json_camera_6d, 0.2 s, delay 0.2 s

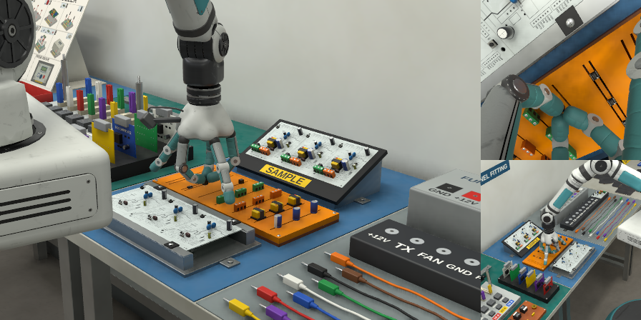R -64 39 1278, 0 94 33, 74 -22 64, 5, tips 0 -10 133, 106 -34 136, 7 8 133, -7 8 133, -105 -35 135. Base. Camera 488, 1 -94 -33
{"arm": {"position": [-0.064, 0.039, 1.278], "rotation": [-0.678, -0.247, 0.693, 0.735, -0.223, 0.640], "gripper": 0.005, "thumb": [0.000, -0.010, 0.133], "index": [0.106, -0.034, 0.136], "middle": [0.007, 0.008, 0.133], "ring": [-0.007, 0.008, 0.133], "little": [-0.105, -0.035, 0.135]}, "base": [0.000, 0.000, 0.000]}

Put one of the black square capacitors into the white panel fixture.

{"arm": {"position": [-0.112, 0.034, 1.260], "rotation": [-0.678, -0.247, 0.692, 0.735, -0.223, 0.640], "gripper": 0.001, "thumb": [0.000, -0.009, 0.131], "index": [0.108, -0.035, 0.133], "middle": [0.005, 0.007, 0.132], "ring": [-0.005, 0.007, 0.131], "little": [-0.106, -0.035, 0.135]}, "base": [0.000, 0.000, 0.000]}
